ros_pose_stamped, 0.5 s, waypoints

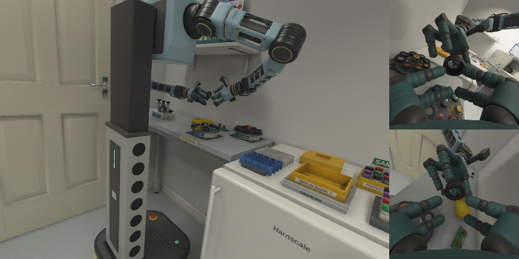R 345 -64 1045, -6 91 -40, 83 27 49, 33, tips 19 -25 110, 19 24 109, -19 24 109, -19 -24 109. L 322 -51 1043, 8 -100 -4, -87 -8 49, 24, tips 19 19 110, 19 -20 110, -19 -9 104, -19 9 104. Base. Camera -475 -759 1130, 69 68 -25, 71 -69 11
right_pose: {position: {x: 0.3451, y: -0.0639, z: 1.0448}, orientation: {x: -0.382, y: -0.746, z: -0.469, w: 0.280}}
right_gripper: {position: 0.0328}
right_thumb: {thumb_x: 0.0186, thumb_y: -0.0250, thumb_z: 0.1095}
right_index: {index_x: 0.0186, index_y: 0.0241, index_z: 0.1090}
right_middle: {middle_x: -0.0186, middle_y: 0.0244, middle_z: 0.1092}
right_ring: {ring_x: -0.0186, ring_y: -0.0244, ring_z: 0.1092}
left_pose: {position: {x: 0.3220, y: -0.0511, z: 1.0430}, orientation: {x: 0.635, y: -0.340, z: 0.373, w: 0.585}}
left_gripper: {position: 0.0237}
left_thumb: {thumb_x: 0.0186, thumb_y: 0.0195, thumb_z: 0.1096}
left_index: {index_x: 0.0186, index_y: -0.0205, index_z: 0.1098}
left_middle: {middle_x: -0.0186, middle_y: -0.0088, middle_z: 0.1041}
left_ring: {ring_x: -0.0186, ring_y: 0.0089, ring_z: 0.1042}
base: {forward: 0.0000, left: 0.0000, turn_left: 0.000}

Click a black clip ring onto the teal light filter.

right_pose: {position: {x: 0.3432, y: -0.0568, z: 1.0451}, orientation: {x: -0.382, y: -0.746, z: -0.469, w: 0.280}}
right_gripper: {position: 0.0332}
right_thumb: {thumb_x: 0.0186, thumb_y: -0.0251, thumb_z: 0.1096}
right_index: {index_x: 0.0186, index_y: 0.0243, index_z: 0.1091}
right_middle: {middle_x: -0.0186, middle_y: 0.0251, middle_z: 0.1093}
right_ring: {ring_x: -0.0186, ring_y: -0.0251, ring_z: 0.1093}
left_pose: {position: {x: 0.3210, y: -0.0508, z: 1.0425}, orientation: {x: 0.634, y: -0.340, z: 0.373, w: 0.585}}
left_gripper: {position: 0.0087}
left_thumb: {thumb_x: 0.0186, thumb_y: 0.0132, thumb_z: 0.1063}
left_index: {index_x: 0.0176, index_y: -0.0075, index_z: 0.1018}
left_middle: {middle_x: -0.0186, middle_y: -0.0093, middle_z: 0.1045}
left_ring: {ring_x: -0.0186, ring_y: 0.0094, ring_z: 0.1046}
base: {forward: -0.0002, left: 0.0001, turn_left: 0.000}
